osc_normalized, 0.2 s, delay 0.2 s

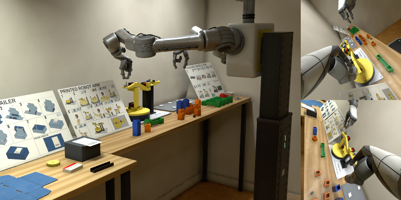R 528 -88 322, -1 0 -100, 73 68 0, 22, tips 14 24 134, 16 78 135, 7 46 80, -11 43 71. L 681 267 289, 0 0 -100, 1 100 0, 12, tips 15 -30 134, 16 -69 135, 7 -49 68, -11 -47 60. Base. Camera -758 2057 604, 57 -80 -20, -82 -58 0

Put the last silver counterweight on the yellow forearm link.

[0.000, 0.000, 0.000, 0.000, 0.000, 0.000, 0.57, 0.000, 0.000, 0.000, 0.000, 0.000, 0.000, 0.000, 0.000, 0.000, 0.000, 0.000, 0.000, 0.019, -0.022, -0.045, 0.000, 0.000, 0.000, 1.00, 0.000, 0.000, 0.000, 0.000, 0.000, 0.000, 0.000, 0.000, 0.000, 0.000, 0.000, 0.000, 0.000, 0.000, 0.000]
